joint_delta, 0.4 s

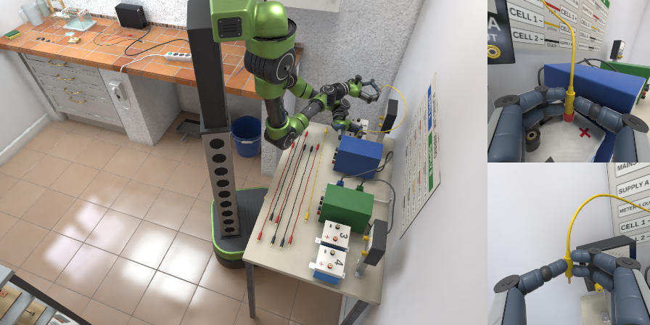R joints -41 6 89 -95 -25 -168, 633 33 288, 92 -39 -3, -39 -90 -20, 3, tips 0 -10 128, 12 11 130, -12 10 130. L joints -10 18 45 84 -100 -29, 522 -86 123, 32 -95 0, -95 -32 -2, 9, tips 0 14 128, 12 -12 129, -12 -11 129. Torso joints 776. Base. Camera -62 -1065 1180, 4 65 -76, 99 -10 -4

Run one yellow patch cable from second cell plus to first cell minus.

R499499501500499500497t500513493i500486491m500487491 L506493509499495501503t500502499i500498500m500498500 B500500500
